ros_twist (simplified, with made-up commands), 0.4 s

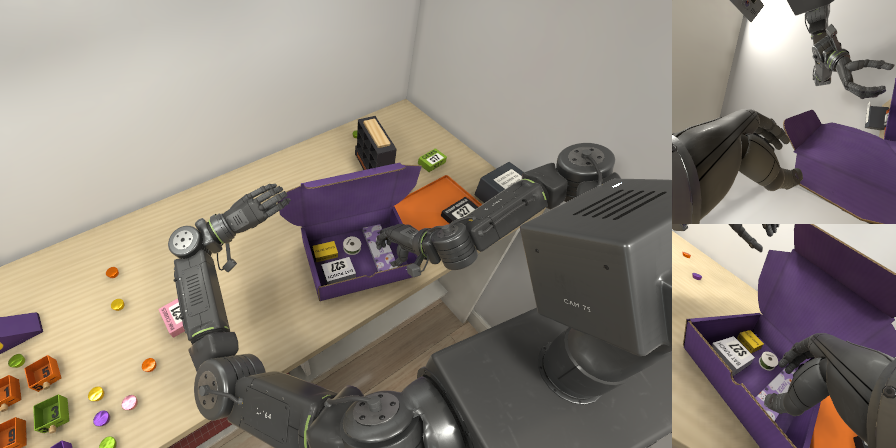R 445 -3 111, 15 21 -97, 96 18 19, 39, tips 13 13 104, 17 65 105, 4 65 106, -11 63 102, -23 66 92. L 591 202 232, 48 -83 -28, 47 51 -72, 36, tips 13 -15 104, 18 -64 105, 3 -65 105, -10 -66 102, -23 -68 91. Base. Camera 25 287 865, 57 -22 -79, -38 -92 -2

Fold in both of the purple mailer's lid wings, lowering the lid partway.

right_twist: {linear: {x: 0.056, y: -0.089, z: 0.043}, angular: {x: -0.46, y: -0.86, z: 0.74}}
right_gripper: {position: 0.039}
right_thumb: {thumb_x: 0.000, thumb_y: 0.000, thumb_z: 0.000}
right_index: {index_x: 0.000, index_y: 0.000, index_z: 0.000}
right_middle: {middle_x: 0.000, middle_y: 0.000, middle_z: 0.000}
right_ring: {ring_x: 0.000, ring_y: 0.000, ring_z: 0.000}
right_little: {little_x: 0.000, little_y: 0.000, little_z: 0.000}
left_twist: {linear: {x: -0.005, y: 0.039, z: -0.065}, angular: {x: 0.60, y: -1.12, z: 0.09}}
left_gripper: {position: 0.039}
left_thumb: {thumb_x: 0.000, thumb_y: 0.007, thumb_z: 0.002}
left_index: {index_x: 0.000, index_y: -0.003, index_z: 0.001}
left_middle: {middle_x: 0.000, middle_y: -0.002, middle_z: 0.001}
left_ring: {ring_x: 0.000, ring_y: 0.000, ring_z: 0.000}
left_little: {little_x: 0.000, little_y: 0.000, little_z: 0.000}
cmd_vel: {linear: {x: 0.000, y: 0.000}, angular: {z: 0.000}}
